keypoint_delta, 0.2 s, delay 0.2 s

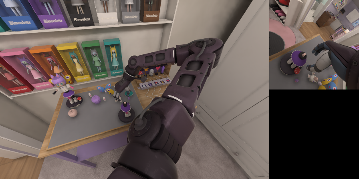R -70 391 336, -1 100 -1, -83 -1 -56, 42, tips 12 12 104, 20 66 105, 5 66 105, -9 35 53, -18 33 48. Base. Head -68 43. Camera 1357, -1 70 71, 100 1 0

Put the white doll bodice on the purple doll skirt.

R456531576505500505499502499t500500500i500501500m500500500r500500502l501500501 B500500500
